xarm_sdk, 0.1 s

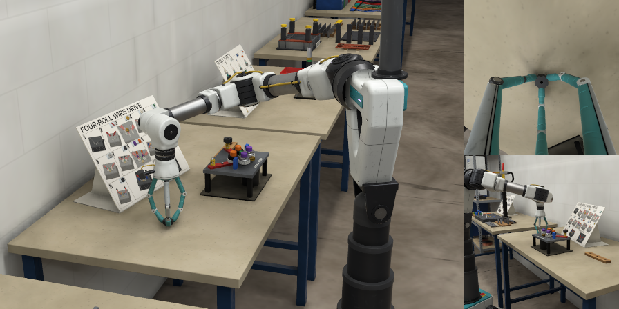R 554 -256 18, 0 0 -100, 2 -100 0, 25, tips 0 -19 199, 16 10 199, -16 9 199. Base. Camera 546 1626 927, -9 -93 -35, -99 10 -1
arm.set_servo_cartesian([554.5, -255.9, 17.6, 179.9, 0.1, 1.0])
arm.set_gripper_position(121)
arm.move_thumb(0.0, -19.1, 198.8)
arm.move_index(16.3, 9.5, 199.1)
arm.move_middle(-16.1, 9.4, 199.3)
base.move(0.0, 0.0, 0.0)

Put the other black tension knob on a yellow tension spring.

arm.set_servo_cartesian([549.0, -264.2, 36.2, 179.9, -0.4, 4.5])
arm.set_gripper_position(51)
arm.move_thumb(0.0, -10.7, 196.4)
arm.move_index(6.1, 3.2, 195.7)
arm.move_middle(-3.4, 2.4, 194.8)
base.move(0.0, 0.1, 0.0)
